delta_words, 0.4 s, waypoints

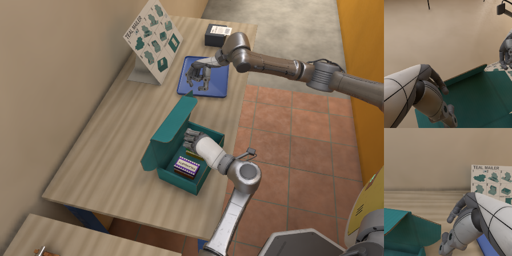R -9 748 799, -30 87 -40, -80 0 60, 12, tips 16 30 122, 18 71 124, 7 47 80, -11 43 71. L -25 749 539, -55 60 58, 58 77 -26, 14, tips 16 -30 122, 18 -72 123, 7 -47 80, -11 -43 71. Base. Camera 957, -2 78 62, 100 3 0

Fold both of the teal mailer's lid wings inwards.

R left 1 tipaway 0 open 1t500500500i500500500m500500500r500499500 L left 24 up 21 near 56 tipnear 2 tipright 15 close 2t500499500i500502500m499500500r500500501 B500500500
